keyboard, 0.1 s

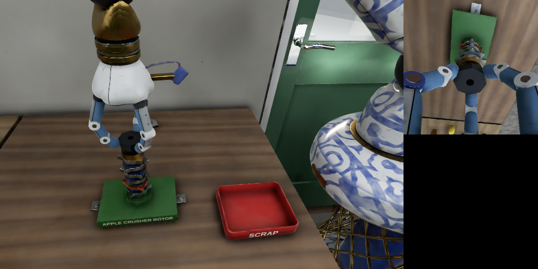R -111 293 363, 0 100 0, -23 0 -97, 36, tips 0 -26 147, 22 13 146, -22 14 146. Base. Camera 478, 3 61 79, 100 -6 0

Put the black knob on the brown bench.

> q12 x15
